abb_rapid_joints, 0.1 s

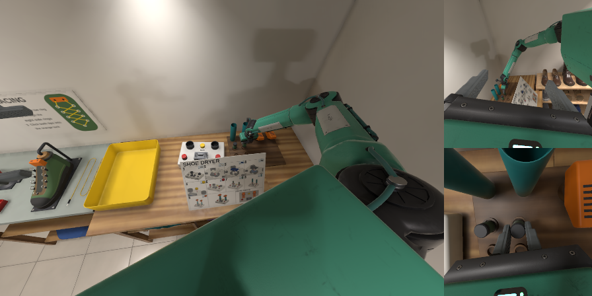R joints 71 49 -121 69 -105 31 50, 640 -481 70, 29 -7 -95, -22 -98 0, 27. L joints 32 43 2 122 130 -78 125, 431 203 662, -10 -99 -11, -92 13 -37, 110. Torso joints 854. Base. Head -27 52. Camera 123 -35 858, 55 -28 -79, -46 -89 0
T_ROB_R: MoveAbsJ [71.5,49.1,-120.9,68.8,-105.1,30.6,49.9], vmax, fine, tool0;
T_ROB_R: g_MoveTo 26.5;
T_ROB_L: MoveAbsJ [32.3,42.9,1.6,121.6,130.5,-78.3,124.8], vmax, fine, tool0;
T_ROB_L: g_MoveTo 110.0;
Set_torso [853.9];
Set_base [0.0,0.0,0.0];
Set_head [-27.1,52.0];

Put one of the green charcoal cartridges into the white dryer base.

T_ROB_R: MoveAbsJ [73.2,50.5,-120.7,71.2,-105.6,32.3,50.2], vmax, fine, tool0;
T_ROB_R: g_MoveTo 22.9;
Set_base [0.1,0.1,0.0];
